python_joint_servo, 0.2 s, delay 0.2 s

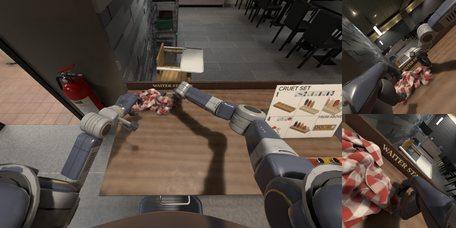R joints 8 63 -83 48 38 -48 48, 668 -35 819, 1 0 -100, 99 10 1, 34, tips 15 22 124, 23 71 126, 6 71 125, -10 40 66, -22 39 59. L joints -96 -28 88 125 23 -57 10, 480 161 982, 41 -13 -90, -86 27 -43, 35, tips 15 -22 124, 24 -71 125, 6 -72 125, -10 -40 66, -21 -39 60. Torso joints 602. Base. Head 0 54. Camera 107 1 1453, 58 0 -81, 0 -100 0
right.servo_j([0.146, 1.100, -1.442, 0.836, 0.655, -0.845, 0.834])
right.gripper.move(0.034)
right.move_thumb(0.015, 0.022, 0.124)
right.move_index(0.023, 0.071, 0.126)
right.move_middle(0.006, 0.071, 0.125)
right.move_ring(-0.010, 0.040, 0.066)
right.move_little(-0.022, 0.039, 0.059)
left.servo_j([-1.682, -0.497, 1.530, 2.181, 0.401, -0.998, 0.170])
left.gripper.move(0.035)
left.move_thumb(0.015, -0.022, 0.124)
left.move_index(0.024, -0.071, 0.125)
left.move_middle(0.006, -0.072, 0.125)
left.move_ring(-0.010, -0.040, 0.066)
left.move_little(-0.021, -0.039, 0.060)
torso.move(0.602)
base.move(0.000, 0.000, 0.000)
head.move(0.000, 0.949)

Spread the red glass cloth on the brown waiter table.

right.servo_j([0.144, 1.095, -1.442, 0.827, 0.653, -0.837, 0.833])
right.move_little(-0.021, 0.040, 0.059)
left.move_thumb(0.015, -0.021, 0.125)
left.move_middle(0.006, -0.073, 0.125)
left.move_ring(-0.010, -0.041, 0.065)
